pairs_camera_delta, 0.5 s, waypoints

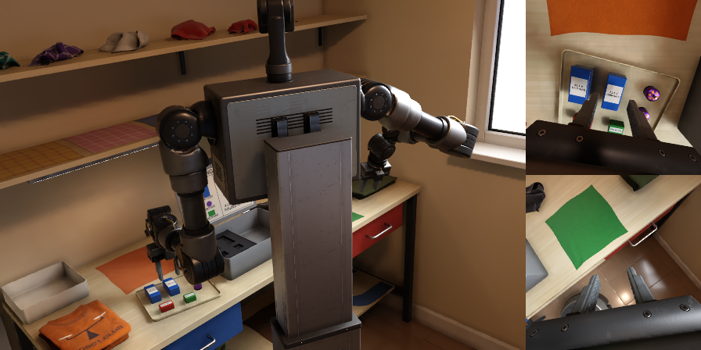R 400 47 1898, -7 70 71, 95 -17 27, 46. L -314 331 1676, 7 93 37, 85 -24 46, 48. Base. Camera 1746, -7 -93 -36

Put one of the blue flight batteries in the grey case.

R: position x=+0 y=+0 z=+0 | L: position x=+2 y=+38 z=+13 rotation rx=-0.1 ry=+0.1 rz=+0.2 | base forward=+0 left=+0 turn_left=+0.0
